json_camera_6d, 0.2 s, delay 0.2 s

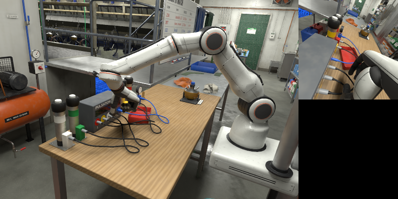R -151 76 1030, -24 86 45, 63 -21 75, 17, tips 24 40 154, 24 94 157, 9 62 104, -14 59 91, -31 56 82. Base. Camera 531, 8 -93 -35
{"arm": {"position": [-0.151, 0.076, 1.030], "rotation": [-0.738, -0.466, 0.489, 0.630, -0.213, 0.747], "gripper": 0.017, "thumb": [0.024, 0.040, 0.154], "index": [0.024, 0.094, 0.157], "middle": [0.009, 0.062, 0.104], "ring": [-0.014, 0.059, 0.091], "little": [-0.031, 0.056, 0.082]}, "base": [0.000, 0.000, 0.000]}

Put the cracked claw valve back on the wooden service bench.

{"arm": {"position": [-0.070, 0.039, 1.121], "rotation": [-0.571, -0.525, 0.632, 0.776, -0.094, 0.623], "gripper": 0.017, "thumb": [0.024, 0.040, 0.154], "index": [0.024, 0.094, 0.157], "middle": [0.009, 0.062, 0.105], "ring": [-0.014, 0.058, 0.093], "little": [-0.030, 0.056, 0.084]}, "base": [0.000, 0.000, 0.000]}
